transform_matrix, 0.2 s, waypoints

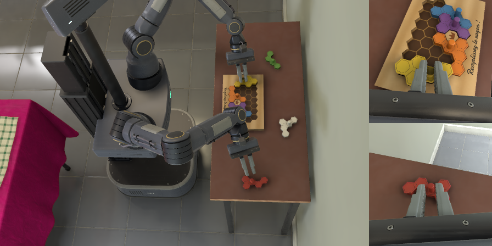R 530 -328 816, 26 -76 -60, -94 -33 1, 16. L 502 84 811, 13 -69 -71, -98 -20 1, 11. Base. Camera 519 -868 2386, -14 42 -89, 99 7 -13
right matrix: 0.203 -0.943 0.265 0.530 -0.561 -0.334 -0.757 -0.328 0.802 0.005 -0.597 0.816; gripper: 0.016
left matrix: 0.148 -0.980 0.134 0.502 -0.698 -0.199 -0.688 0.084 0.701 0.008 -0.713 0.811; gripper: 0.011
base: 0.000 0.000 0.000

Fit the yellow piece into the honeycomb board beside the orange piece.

right matrix: 0.203 -0.942 0.267 0.531 -0.560 -0.336 -0.757 -0.330 0.803 0.004 -0.596 0.815
left matrix: 0.150 -0.979 0.136 0.501 -0.698 -0.203 -0.687 0.084 0.700 0.008 -0.714 0.810; gripper: 0.000
